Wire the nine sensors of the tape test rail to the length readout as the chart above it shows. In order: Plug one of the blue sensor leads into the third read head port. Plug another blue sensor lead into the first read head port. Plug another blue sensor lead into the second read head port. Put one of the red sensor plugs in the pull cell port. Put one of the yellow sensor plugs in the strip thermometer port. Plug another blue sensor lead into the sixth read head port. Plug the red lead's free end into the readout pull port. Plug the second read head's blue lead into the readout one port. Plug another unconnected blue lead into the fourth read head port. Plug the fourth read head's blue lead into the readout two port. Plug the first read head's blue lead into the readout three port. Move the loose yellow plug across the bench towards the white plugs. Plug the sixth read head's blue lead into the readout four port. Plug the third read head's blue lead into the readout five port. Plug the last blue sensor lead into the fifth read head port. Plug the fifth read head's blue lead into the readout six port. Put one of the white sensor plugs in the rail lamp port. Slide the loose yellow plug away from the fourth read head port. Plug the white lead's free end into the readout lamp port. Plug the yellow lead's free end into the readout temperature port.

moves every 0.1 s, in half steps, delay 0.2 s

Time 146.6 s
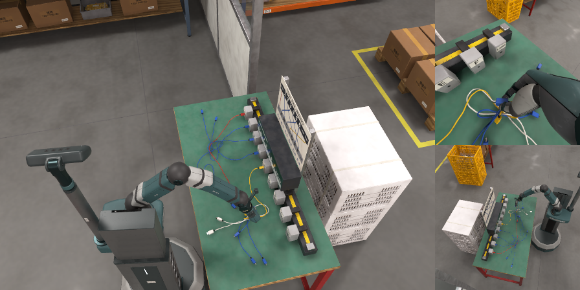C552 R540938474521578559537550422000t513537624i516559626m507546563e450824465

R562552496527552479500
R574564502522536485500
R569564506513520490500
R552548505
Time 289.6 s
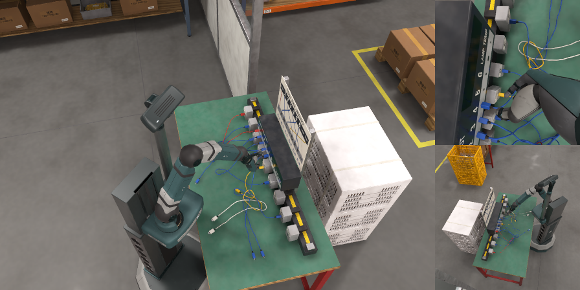C552 R546916543539551576507581442017t515525624i515569625m506544574e463813479

R495512446464438509500
R497512448469436511500
R497512448471434514500
R497512450476432515500
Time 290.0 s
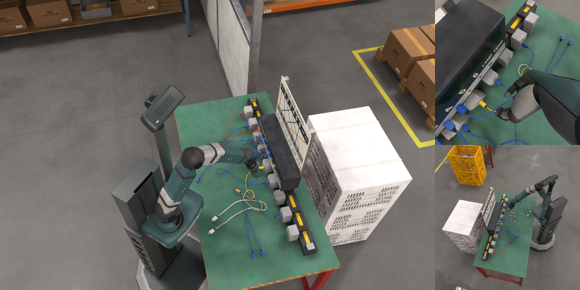C552 R543919530499574567537563431017t515525624i515569625m506544574e467814476

R495512452480432517500
R495512452483432519500
R495514452485432522500
R495516455490432524500
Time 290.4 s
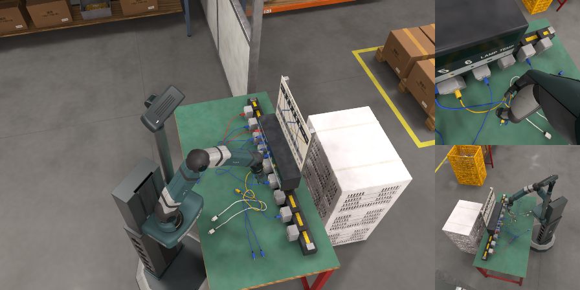C552 R541922520466581548558558443017t515525624i515569625m506544574e473817475

R494516456494432523500
R491516456498432524500
R491516456499432525500
R492516457504432527500
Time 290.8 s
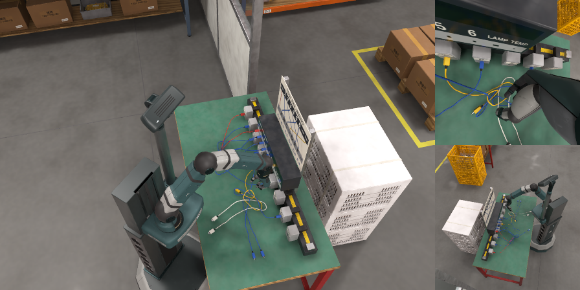C552 R539925509437575517570565471017t515525624i515569625m506544574e481823475

R491516456507432527500
R490516457511434529500
R488516459514436529500
R488516459516438529500
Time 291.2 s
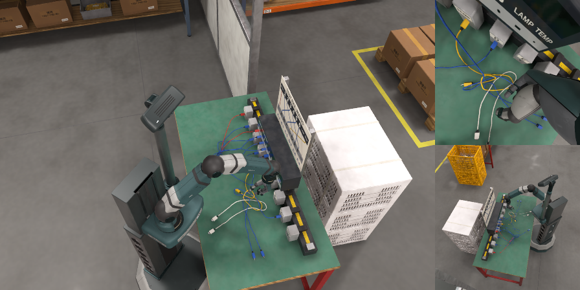C552 R537928497422559480558580511017t515524624i515569625m506544574e489829475

R488514464516446526500
R491510470515456522500
R492508480511468517500
R495506486508480511500
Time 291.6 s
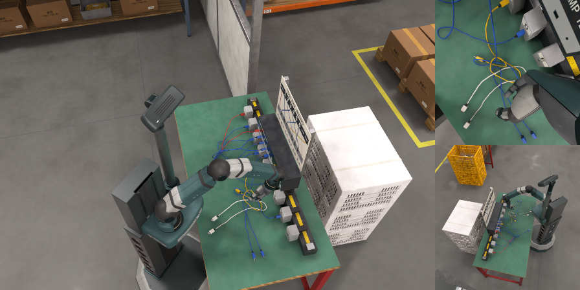C552 R535930489424549457536586536017t515525624i515569625m506544574e494835475

R496502493504490507500
R497500497503496503500
hold
hold
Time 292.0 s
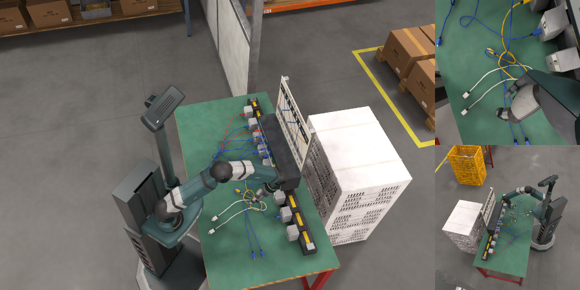C552 R534931486427546449523586545017t515525624i515569625m506544574e495837475

R500500500500500500500
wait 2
B494500501
B483500500
B470500500
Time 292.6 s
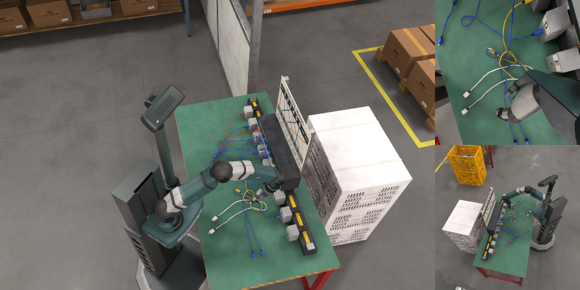C552 R534931486427546449523586545017t515525624i515569625m506544574e495837475

B459500500
B450500500
B442500499
B436500499
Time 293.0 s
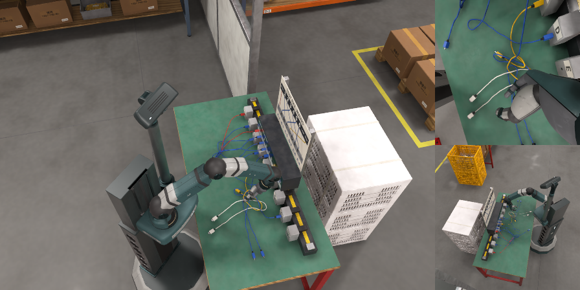C552 R523931494427546449523586545017t515525624i515569625m506544574e481837484

B433500499
B433500499
B435500499
R501500499 B438500499
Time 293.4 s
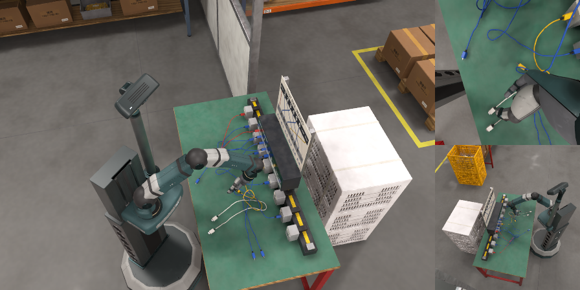C552 R497931510427546449523586545017t515525624i515569625m506544574e458837498

B445500499
B453500499
B464500499
B475500499
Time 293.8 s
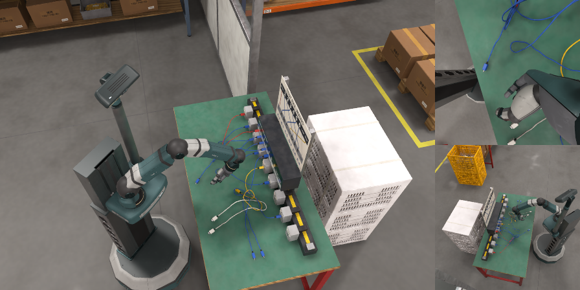C552 R479931521427546450524586545017t515525624i515569625m506544574e439837511

B487500500
B497500506
B501500519
B501500536
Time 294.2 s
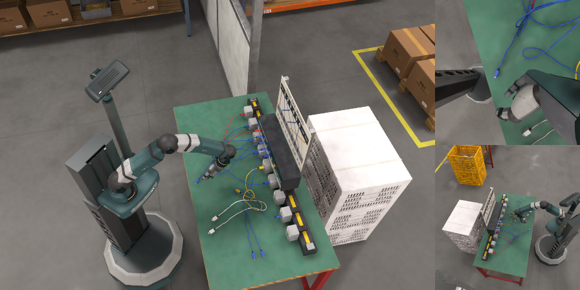C552 R471931526427546450524586545017t515524624i515569625m506544574e433837515

B500500551
B500500562
R500500503 B500500568
B500500570
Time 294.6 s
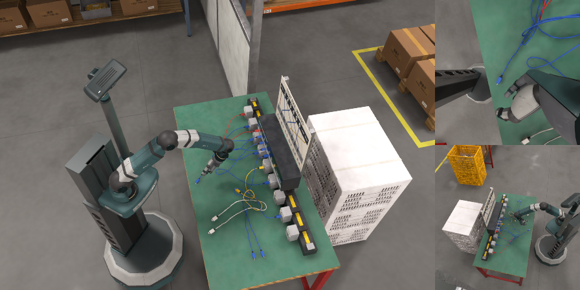C552 R469931539433546442518586547017t515525624i515569625m506544574e431837525

B500500568
B500500560
B500500548
R500500497 B500500532
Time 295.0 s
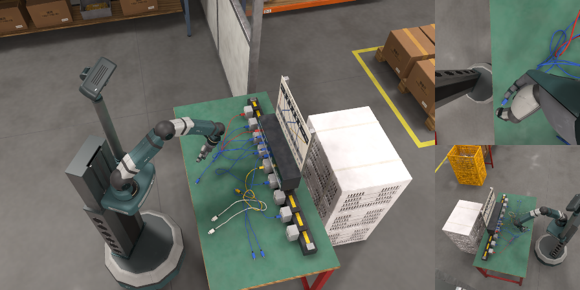C552 R459931562446546429509586550017t515525624i515569625m506544574e425837540

B500500516
R502500496
hold
hold
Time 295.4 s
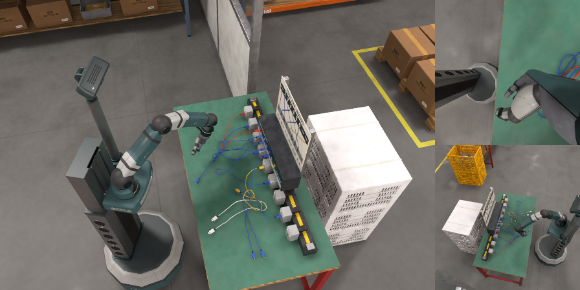C552 R454931570452546425504586550017t515525624i515569625m506544574e422837544

hold
R502502496503488509500
R504506490505474517500
R510510485509462527500
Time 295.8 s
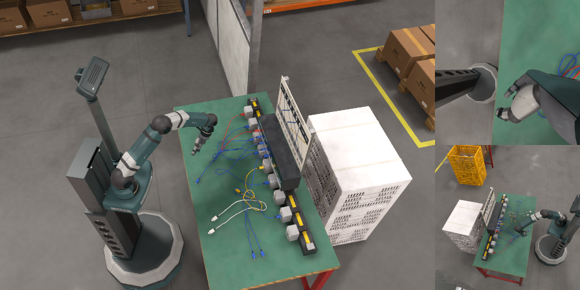C552 R454931569452546425504586550017t515525624i515569625m506544574e423837544

R512510480512452533500
R510510479516450537500
R510510479518450539500
R510510479518452541500
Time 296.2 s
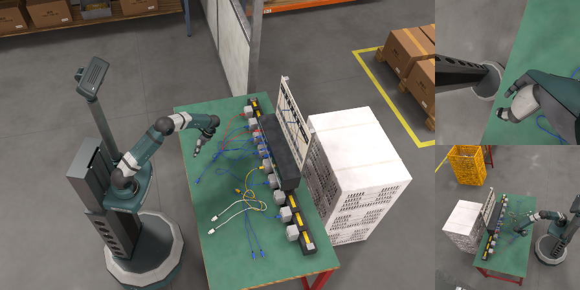C552 R457933565467543416471580553017t515524624i515569625m506544574e427844546

R512510480519454543500
R512508480522456543500
R512508478525458543500
R512508475527460546500
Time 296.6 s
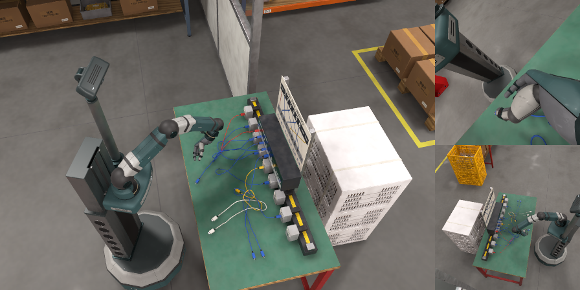C552 R461936560484549414428554544017t515525624i515569625m506544574e431851547

R513510476529462547500
R515516478529466547500
R515524478529470544500
R510544485522480532500
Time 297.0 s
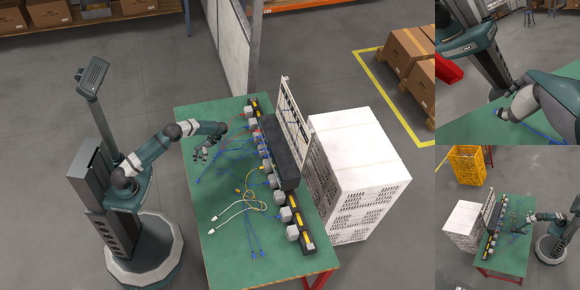C552 R464938556489559420407523530017t515525624i515569625m506544574e435859546

R504560493512488516500
R500556500504496507500
R499538501
R497520500
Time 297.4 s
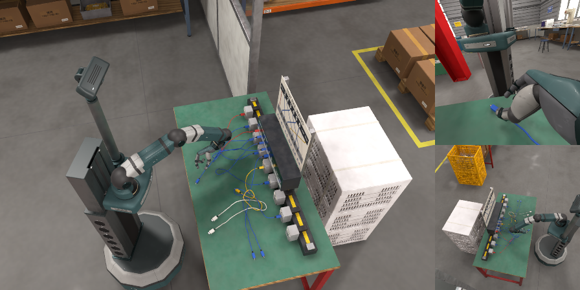C552 R466949553486567427402500519017t515525624i515569625m506544574e439869547

R499510501
hold
hold
hold
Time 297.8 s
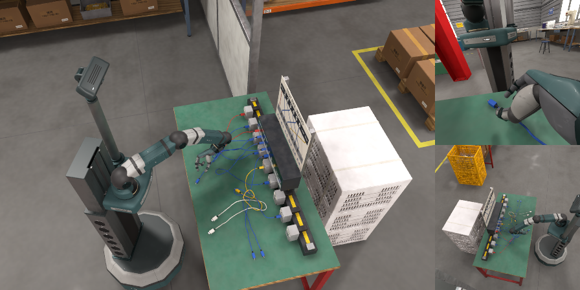C552 R465952553486567427402500519017t515525624i515569625m506544574e439871547

R489506483497504500500
R481514466493508501500
R475518454489512503500
R474522456489512503500
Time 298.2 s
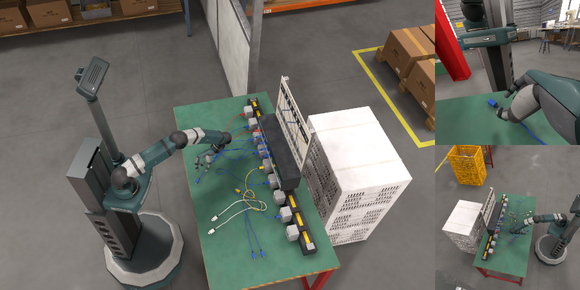C552 R463953550483565426402500522017t515525624i515569625m506544574e440870546

R481528468493508501500
R492532483496504501500
R497526494
R499520499500500500500
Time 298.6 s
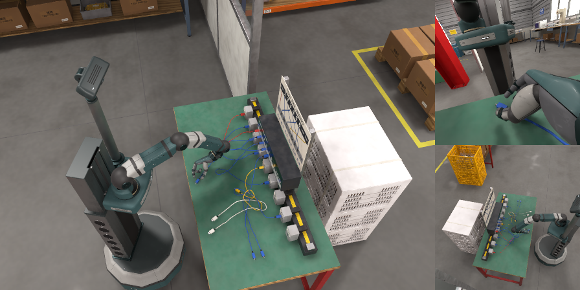C552 R459959543478560423404500528017t515525624i515569625m506544574e442871543

R500510500
R500506500
R500504500
hold
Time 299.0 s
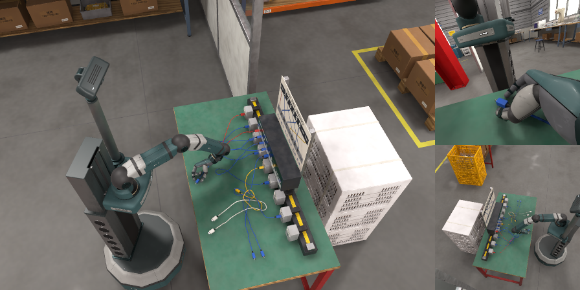C552 R459962543478560423404500528017t515525624i515569625m506544574e442874543

Rt499501500
Rt500505499i501496499m500500499
Rt500509498i501492498m500500497
Rt500511498i501490498
Rt499501501i499500501m500500501
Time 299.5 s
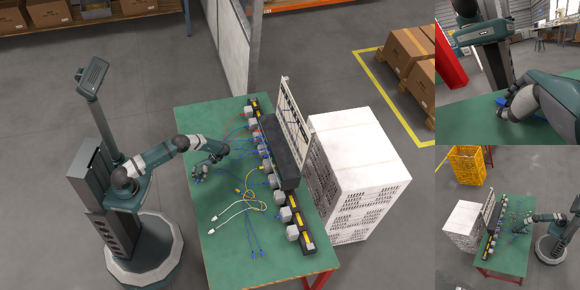C552 R459962543478560423404500528009t516530623i516564624m507544572e442874543

Rt499498502i499502502
Rt500499500i500501500
Rt501513496i502486496m500500498
Rt501519494i503481494m500500497
